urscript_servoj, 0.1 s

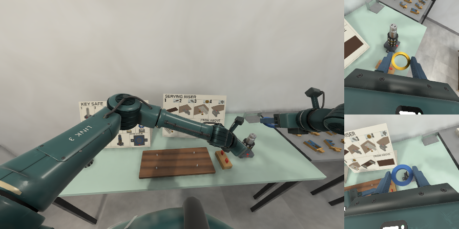R joints 85 79 -86 117 60 -49 -141, 534 -338 1098, 75 11 -65, 17 -99 3, 57. L joints 87 -4 -109 81 45 -29 -122, 476 -239 988, 39 -69 -61, -87 -50 1, 49. Torso joints 461. Base. Camera 115 13 1403, 79 12 -60, 15 -99 0
servoj([1.4920, 1.3775, -1.4925, 2.0398, 1.0425, -0.8589, -2.4682]) # right
rq_move(123) # right
servoj([1.5135, -0.0752, -1.8974, 1.4185, 0.7887, -0.5131, -2.1371]) # left
rq_move(142) # left
set_torso([0.461])
set_base([0.000, 0.000, 0.0000])

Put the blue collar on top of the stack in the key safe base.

servoj([1.4922, 1.3783, -1.4922, 2.0413, 1.0416, -0.8589, -2.4672]) # right
rq_move(146) # right
servoj([1.5133, -0.0743, -1.8966, 1.4203, 0.7865, -0.5142, -2.1358]) # left
rq_move(165) # left
set_base([0.010, -0.033, 0.0322])
